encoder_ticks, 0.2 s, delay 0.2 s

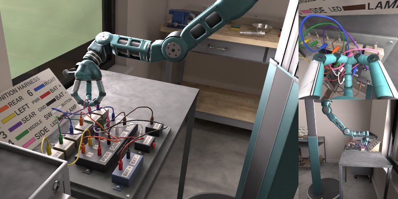R joints 22 37 55 58 -79 127, 592 -43 883, -2 48 -88, -82 -51 -26, 0, tips 0 -10 137, 4 2 136, -9 5 137. Torso joints 710. Base. Camera 494 888 1397, -11 -88 -46, -99 9 6
2302,2470,2672,2711,1154,3492,0,0,-10,137,4,2,136,-9,5,137,710,0,0,2048

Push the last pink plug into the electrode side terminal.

2301,2460,2718,2701,1132,3525,0,0,3,128,-11,-6,123,6,-4,123,709,0,0,2048
